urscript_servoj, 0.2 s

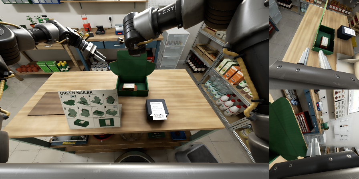R joints 126 -6 -124 89 -61 -31 -81, 711 -15 1181, 93 -4 -37, 37 -2 93, 0. L joints 110 28 -130 57 -22 63 -108, 702 218 1087, 4 -71 -71, -100 -8 2, 33. Torso joints 727. Base. Head 0 49. Camera 129 1 1420, 66 0 -75, 0 -100 0
servoj([2.2004, -0.1080, -2.1714, 1.5535, -1.0708, -0.5444, -1.4167]) # right
rq_move(255) # right
servoj([1.9271, 0.4893, -2.2741, 0.9914, -0.3911, 1.0953, -1.8815]) # left
rq_move(179) # left
set_torso([0.727])
set_base([0.000, 0.000, 0.0000])
set_head([-0.0003, 0.8483])

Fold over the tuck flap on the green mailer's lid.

servoj([2.1871, -0.0936, -2.1626, 1.5539, -1.0417, -0.5908, -1.4681]) # right
rq_move(254) # right
servoj([1.8996, 0.4526, -2.3057, 0.8871, -0.3525, 1.2170, -1.9361]) # left
set_base([0.000, 0.000, -0.0001])
set_head([-0.0008, 0.8470])
